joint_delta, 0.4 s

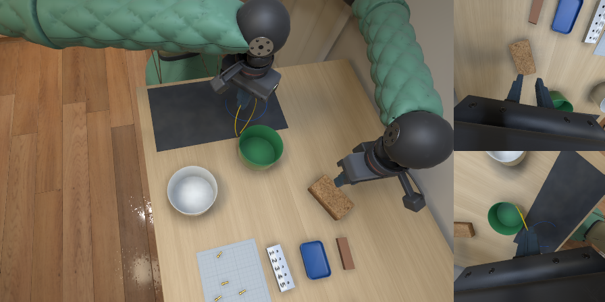R joints 91 33 -84 97 -89 96 -60, 808 -72 184, 0 0 -100, -83 -56 0, 0. L joints 84 13 -70 48 73 -100 22, 1050 91 146, -1 0 -100, -18 -98 0, 26. Torso joints 584. Camera 1102 -270 681, -35 22 -91, 35 93 9

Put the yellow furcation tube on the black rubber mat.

R493541502561500497520501 L500501500502500500501500
